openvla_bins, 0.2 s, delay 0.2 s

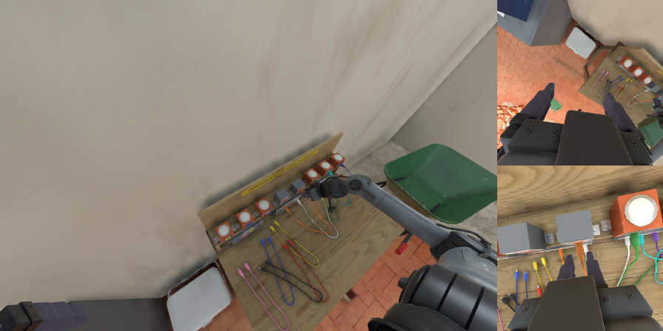R 300 144 855, -24 26 93, 83 -44 34, 25. L -265 239 198, 0 61 79, 53 -67 52, 94. Base. Camera 956, 0 -62 -79

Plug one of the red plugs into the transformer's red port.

127 158 114 126 127 126 69 128 128 128 128 128 128 255 128 128 128
